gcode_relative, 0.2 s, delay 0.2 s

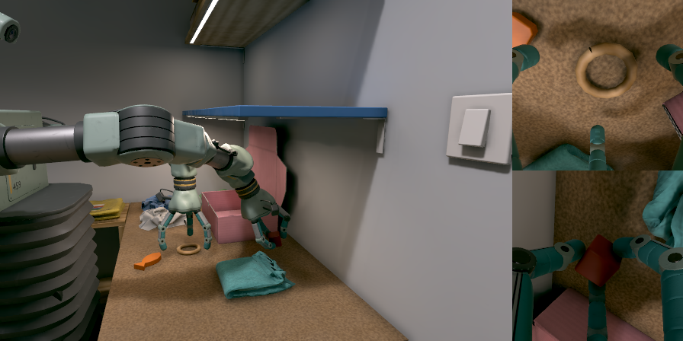R 704 -55 58, 48 7 -88, -86 23 -45, 31, tips 0 -22 145, 22 12 145, -21 12 146. L 472 33 37, 0 0 -100, 16 99 0, 116, tips 0 66 147, 57 -33 147, -58 -33 147. Base. Camera 463 -840 385, 23 96 -17, 97 -23 1

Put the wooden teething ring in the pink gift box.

T1 G91 G1 X-4.5 Y-0.3 Z1.7 A0.3 B-0.6 C-0.2 S15.8
T2 G91 G1 X-0.6 Y-1.4 Z-0.5 A0.0 B0.0 C-1.7 S102.0
T2 M100 (thumb) 0.0 -2.6 0.1
T2 M100 (index) -2.4 2.3 0.0
T2 M100 (middle) 2.3 1.2 -0.1
